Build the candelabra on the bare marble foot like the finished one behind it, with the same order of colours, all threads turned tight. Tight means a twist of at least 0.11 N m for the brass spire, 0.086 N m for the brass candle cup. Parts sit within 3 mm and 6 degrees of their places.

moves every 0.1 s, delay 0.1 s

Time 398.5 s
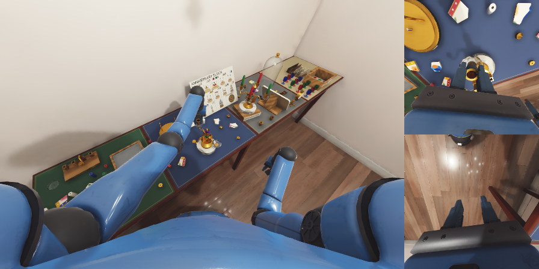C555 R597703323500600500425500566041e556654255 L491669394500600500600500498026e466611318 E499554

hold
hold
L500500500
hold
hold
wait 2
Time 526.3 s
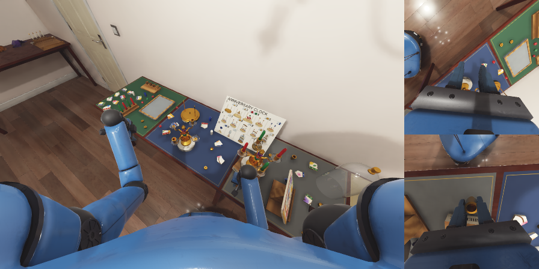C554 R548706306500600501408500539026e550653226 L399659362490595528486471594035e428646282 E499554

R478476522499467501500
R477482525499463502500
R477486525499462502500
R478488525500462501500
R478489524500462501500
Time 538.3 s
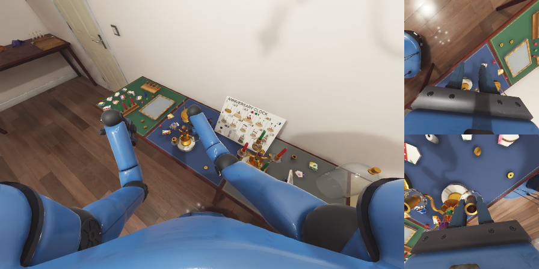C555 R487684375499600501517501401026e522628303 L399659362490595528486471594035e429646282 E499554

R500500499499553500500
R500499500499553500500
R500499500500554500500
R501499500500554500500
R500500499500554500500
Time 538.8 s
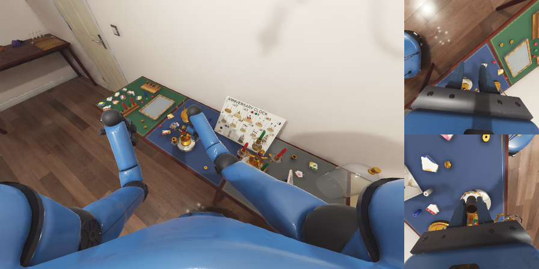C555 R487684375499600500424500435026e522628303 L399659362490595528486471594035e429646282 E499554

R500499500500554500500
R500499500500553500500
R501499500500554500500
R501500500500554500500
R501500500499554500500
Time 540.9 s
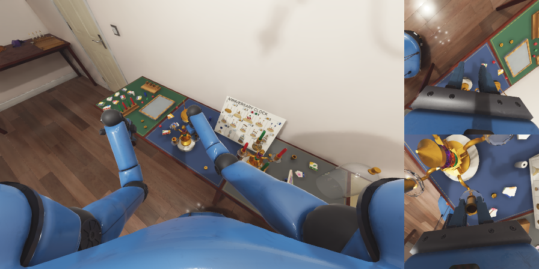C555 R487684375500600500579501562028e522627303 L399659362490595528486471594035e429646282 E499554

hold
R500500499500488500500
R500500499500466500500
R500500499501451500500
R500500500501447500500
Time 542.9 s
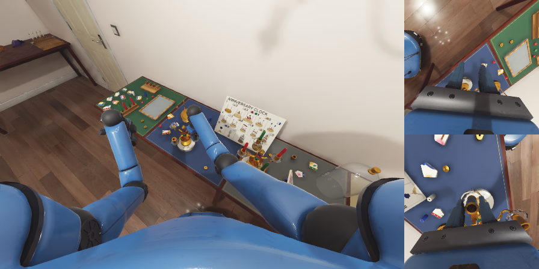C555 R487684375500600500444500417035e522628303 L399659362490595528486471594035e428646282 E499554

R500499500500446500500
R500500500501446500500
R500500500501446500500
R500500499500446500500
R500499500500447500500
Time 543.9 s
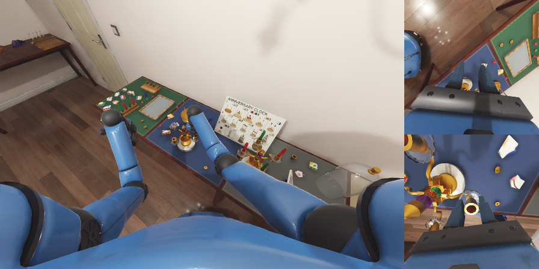C555 R487684375499600500597501477035e522628303 L399659362490595528486471594035e428646282 E499554

hold
R500500500500500500487
hold
hold
hold
hold
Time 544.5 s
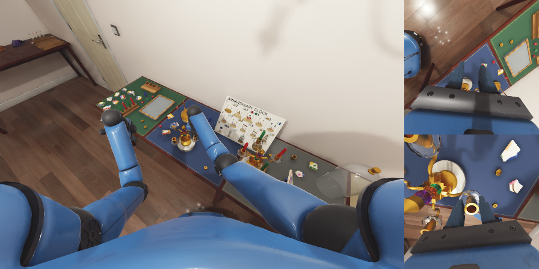C555 R487684375499600500598501478027e522628303 L399659362490595528486471594035e428646282 E499554

hold
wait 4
R500499499500523499500
R500499499500546500500
R501500500500553500500
R501500500499554500500
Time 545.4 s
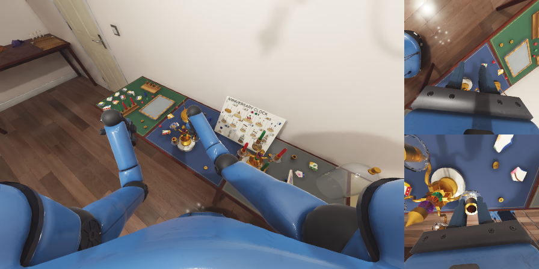C555 R487684375499600501578501438026e522628303 L399659362490595528486471594035e429646282 E499554

R501500500499554499500
R501500500499554499500
R500500499499554499500
R500500499499554499500
R500500499500553500500
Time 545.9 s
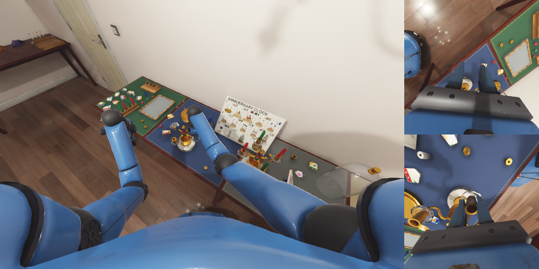C555 R487684375500600500486500401026e522627303 L399659362490595528486471594035e428646282 E499554

R500500500500553500500
R500500500499554500500
R500499500500554500500
R501500500500554500500
R501500500500554500500
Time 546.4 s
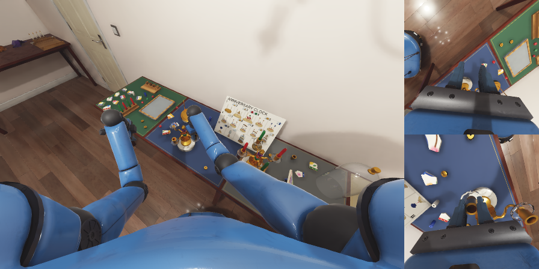C555 R487684375500600500408500462026e522628303 L399659362490595528486471594035e428646282 E499554

R501500500500553500500
R501500500500554499500
R501500500499554499500
R501500500499554500500
R501500500500554499500
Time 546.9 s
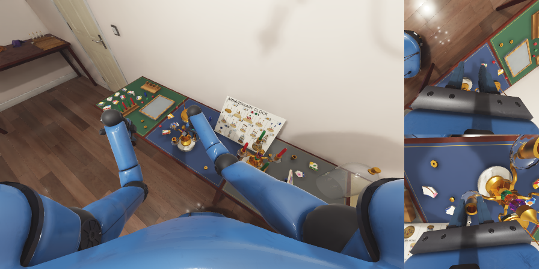C555 R487684375499600500420499560026e522628303 L399659362490595528486471594035e429646282 E499554

R501500499500553499500
R501500499499553499500
R501500499499554499500
R501500499499554500500
R500499499500554500500
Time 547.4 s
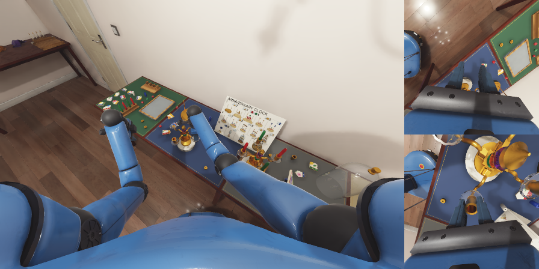C555 R487684375500600500511500599026e522628303 L399659362490595528486471594035e429646282 E499554

R500499499500554500500
R500499499500550500500
R501499500500530500500
R501499500500510499500
hold
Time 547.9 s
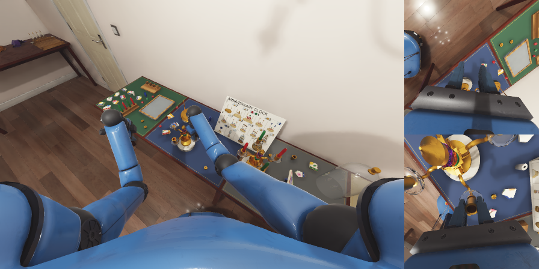C555 R487684375499600500578500562026e522628303 L399659362490595528486471594035e429646282 E499554

hold
R501499500500500500510
R501499500500500500509
hold
hold
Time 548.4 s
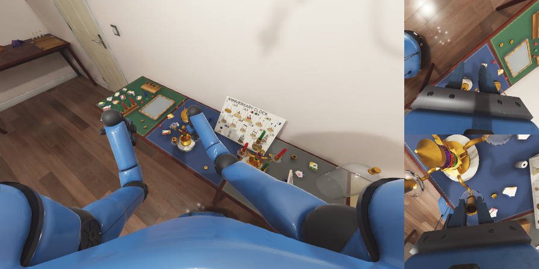C555 R487684375500600500579500562034e522627303 L399659362490595528486471594035e429646282 E499554

hold
hold
R499500499500496500500
R499500499500477500500
R500500500500457500500
R500500500500448500500
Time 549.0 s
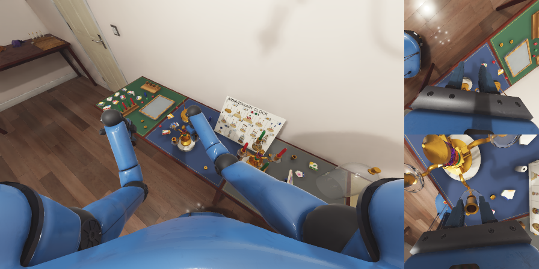C555 R487684375500600500561500579035e522627303 L399659362490595528486471594035e429646282 E499554

R500500500500446500500
R500500499500446500500
R501499500500447500500
R500499500500447500500
R500500500500446500500
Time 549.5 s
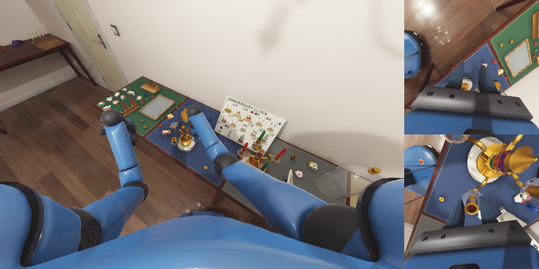C555 R487684375500600500464500593035e522627303 L399659362490595528486471594035e428646282 E499554

R500500499500446500500
R500499500501447500500
R500500500501446500500
R500500499500446500500
R500500499500446500500
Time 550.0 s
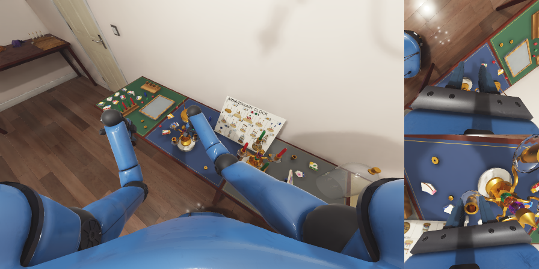C555 R487684375500600500401500515035e522628303 L399659362490595528486471594035e428646282 E499554

R500499500500447500500
R501499500500447499500
R501500500500446499500
R500500500500446500500
R500499500500446500500
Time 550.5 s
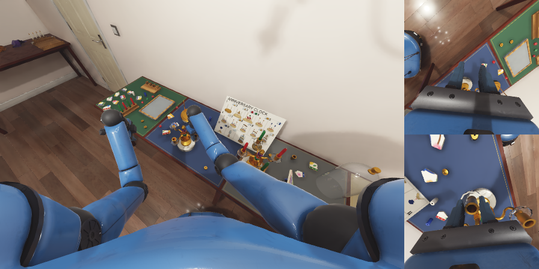C555 R487684375500600500436500423035e522627303 L399659362490595528486471594035e428646282 E499554

R500499500500446500500
R500500500500446500500
R500500500500447500500
R500500499500447500500
R500500499501446500500
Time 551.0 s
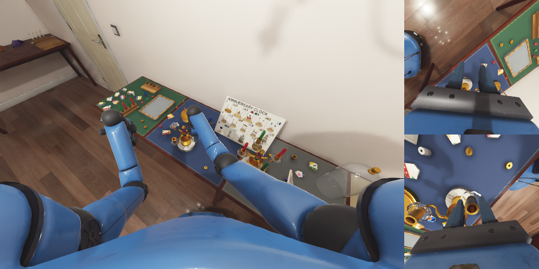C555 R487684375500600500534500406035e522627303 L399659362490595528486471594035e428646282 E499554

R500500500501446500500
R500499500500446500500
R500499500500450500500
R500500500500470500500
R500500500500490500500
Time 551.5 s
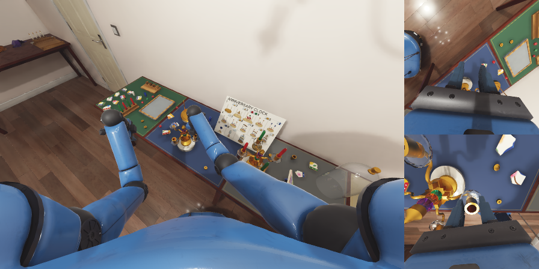C555 R487684375500600500597500474035e522627303 L399659362490595528486471594035e428646282 E499554

hold
R500500499500500500487
hold
hold
hold
hold
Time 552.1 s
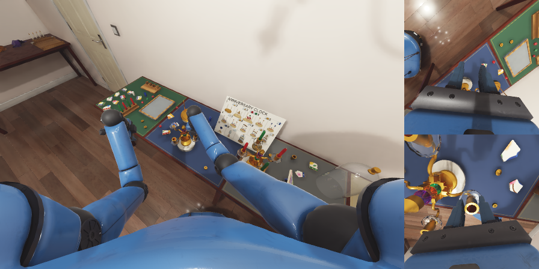C555 R487684375500600500598500478026e522627303 L399659362490595528486471594035e428646282 E499554

hold
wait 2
R501499500500523500500
R501499500500546500500
R501499500500552500500
R501500500500552499500
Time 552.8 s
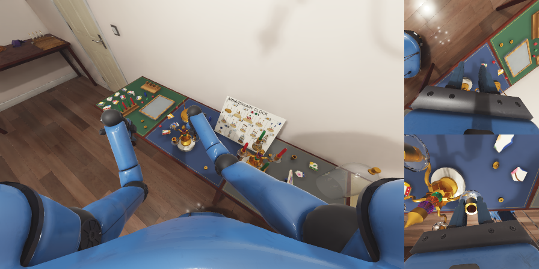C555 R487684375499600500578501438026e522628303 L399659362490595528486471594035e429646282 E499554

R501500500499553499500
R500499499499553500500
R500499499500553500500
R500499499500553500500
R501499499499553500500
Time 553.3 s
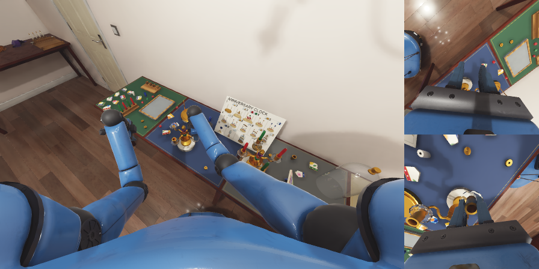C555 R487684375500600501488501401026e522628302 L399659362490595528486471594035e429645281 E499554

R501499500499553500500
R501499500500553500500
R500499499500553500500
R500499499500553500500
R501499500500553500500
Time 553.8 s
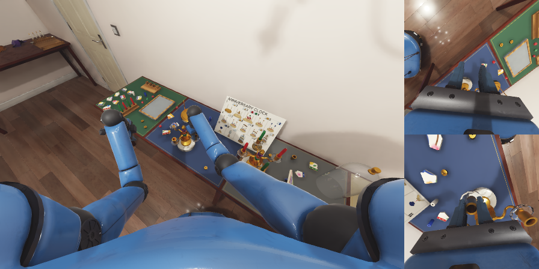C555 R487684375499600500409499458026e522628303 L399659362490595528486471594035e429646282 E499554

R501499500500553500500
R501499500500554500500
R501500501500554499500
R501500501499553500500
R501500501500554500500
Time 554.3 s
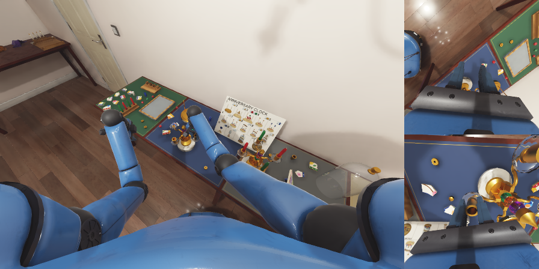C554 R486684375499600500417499555027e522628303 L399659362490595528486471594035e429646282 E499554

R502500501500554499505
R502500500500553500500
R501499499500554500500 L501499499
R500499499500554500500
R500499499500553500500
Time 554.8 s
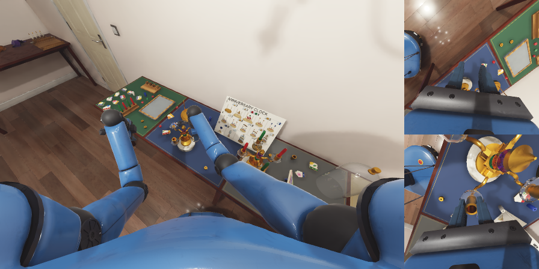C555 R487684375500600500504500600027e521627303 L399659362490595528486471594035e428646281 E499554

R500500500500554501500
R500500500500550500500
R500500500500531500500
R500500500500511500500
hold
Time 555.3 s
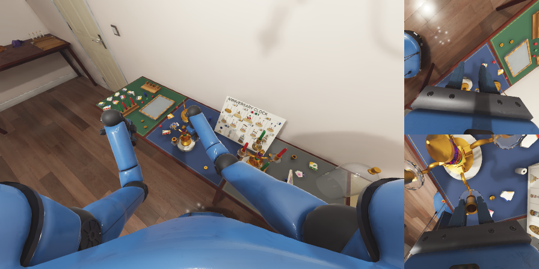C555 R487684375500600500573500568026e522628303 L399659362490595528486471594035e429646282 E499554

hold
R500499500500500500510
R500499500500500500509
hold
hold
hold
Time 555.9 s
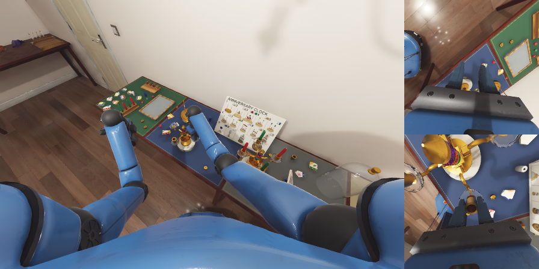C555 R487684375500600500574500568035e522627303 L399659362490595528486471594035e429646282 E499554

R500500500
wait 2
R500486500
R500470500500499500504
R498458504502498501500
R496450508504497501510
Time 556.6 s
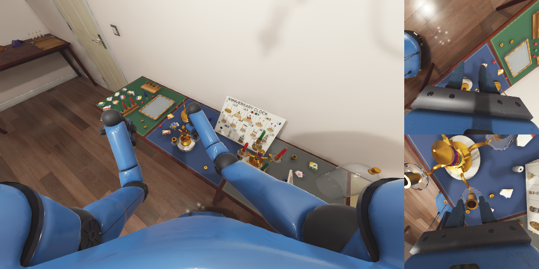C555 R487675375500600501573500568035e521626304 L399659362490595528486471594035e428646281 E499554

R493444513506495502500
R491443516508494504500
R492450515508494504500
R494461512506495502500
R497478507504497501500
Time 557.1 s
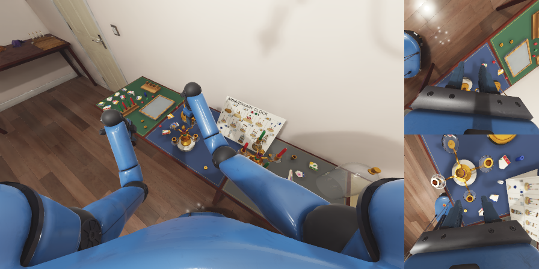C555 R483646383493599514566494575045e518619309 L399659362490595528486471594035e429646282 E499554

hold
R500500500
hold
hold
B501493500
B502481500
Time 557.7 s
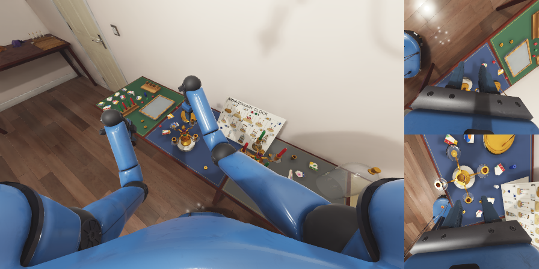C555 R482643384493598516565493576045e519619310 L399659362490595528486471594035e429646282 E499554

B503468500
B503456499
B504447499
B505441499
B505440499
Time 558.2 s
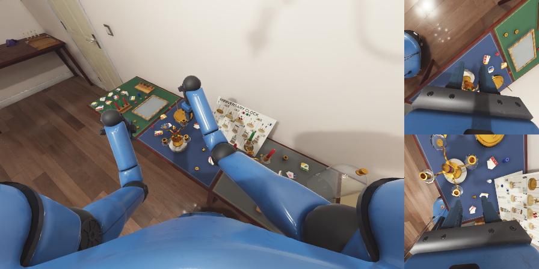C555 R482643384493598516565493576045e522619310 L399659362490595528486471594035e432646282 E499554

B505441499
B505446500
B504452500
B503461500
B502472499
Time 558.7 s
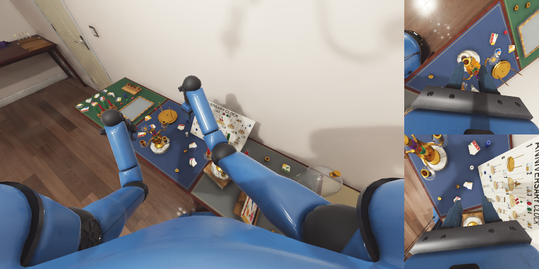C555 R482643384492598516565493576045e519619310 L399659362490595528486471595035e429646281 E499554

B501485500
hold
hold
hold
hold
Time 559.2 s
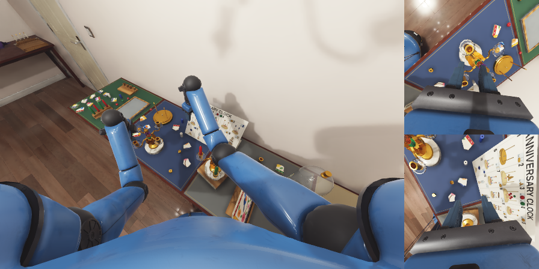C555 R482643384493598516565493576045e518619310 L399659362490595528486471594035e429646282 E499554

hold
hold
R519502504495503506500 B500500500
R533505507490507512500
R543507510488509517500
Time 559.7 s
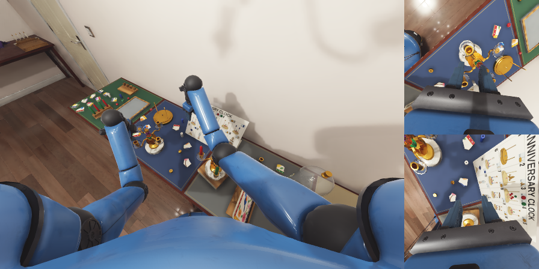C554 R487643385487599511568501574045e524619312 L399659362490595528486471594035e428646282 E499554

R551507510488511520500
R557505508488512520500
R558504504488513520500
R558504499491513520500
R556505494494513518500
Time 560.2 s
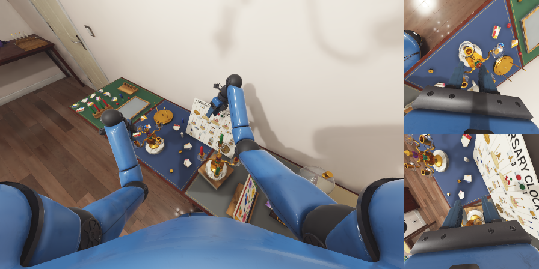C555 R517647389452588497574542552045e550622314 L399659362490595528486471594035e428646281 E499554

R553508485498514512500
R550512477501514507500
R547516470503514501500
R546520466504515495500
R545526466502515491500
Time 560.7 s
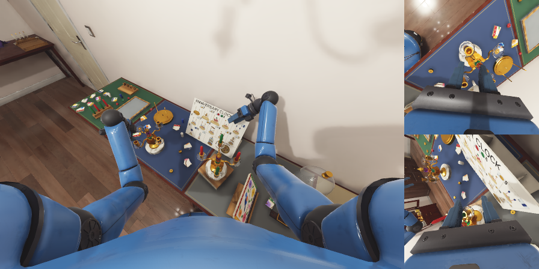C555 R546654377440579513578554532045e563638295 L399659362490595528486471594035e428646281 E499554

R544531469499514489500
R544537475495512488500
R543543480493510487500
R541548484493507487500
R540550486493504486500
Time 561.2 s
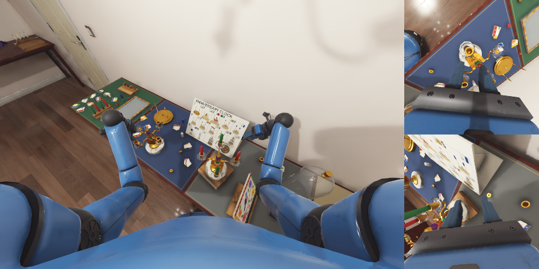C555 R570674362462590520593537509045e564646280 L399659362490595528486471594035e428646282 E499554

R540550487494501486500
R539550488494499485500
R539550487493498485500
R538548487492497485500
R533541489493496486500
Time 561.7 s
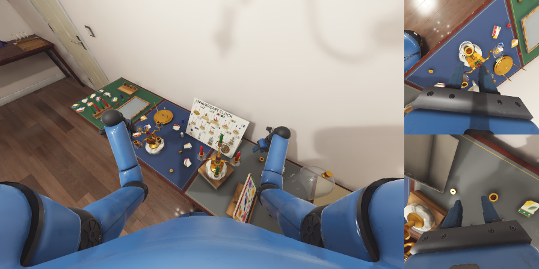C555 R592702355487599508599513506045e566647278 L399659362490595528486471594035e428646282 E499554

R526532492495497489500
R515517496497498494500
R505504499
hold
R500500500500500499500
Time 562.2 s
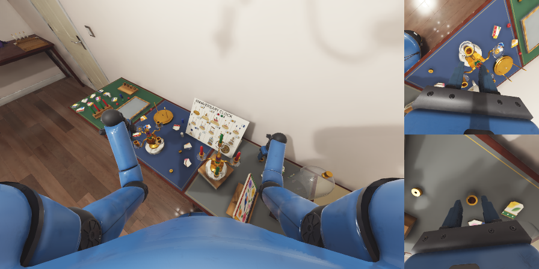C555 R601713351499600500600501509045e567646280 L399659362490595528486471594035e428646282 E499554

hold
R500501500
R499505500
R499510499
R500512499
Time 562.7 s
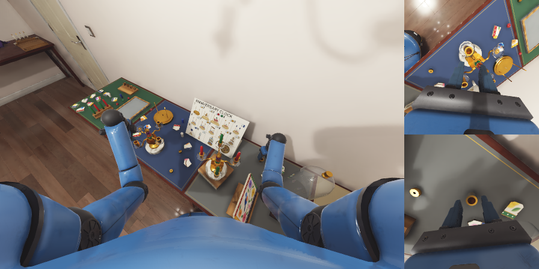C555 R601715351500600500600500509045e567646280 L399659362490595528486471594035e428646282 E499554

R500513499500500499500
R500513499
R500512500
R500508500
R500505500
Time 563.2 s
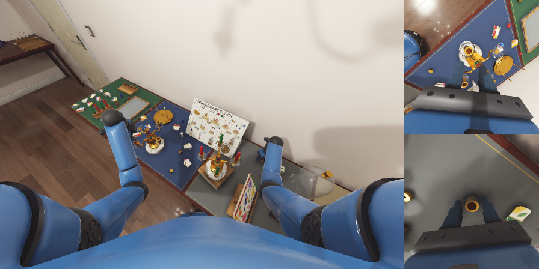C555 R601722351501600500600499509045e567645281 L399659362490595528486471594035e428646282 E499554

hold
hold
R500499500500500500477
hold
R500500500
hold
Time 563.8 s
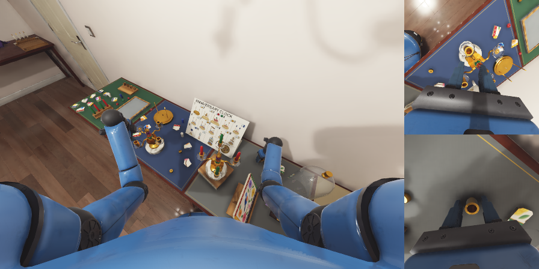C555 R601723351501600500600499509041e567645281 L399659362490595528486471594035e428646282 E499554

hold
hold
hold
hold
R500484499
R500467499
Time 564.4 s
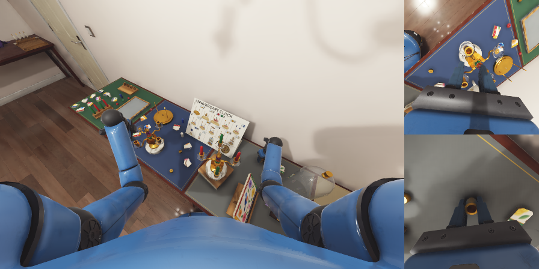C555 R601720351501600500600499509026e567646280 L399659362490595528486471594035e428646281 E499554

R499457500501495500500
R498454501501489500500
R498454503503478498500
R497457505504468496500
R496462506504464495500
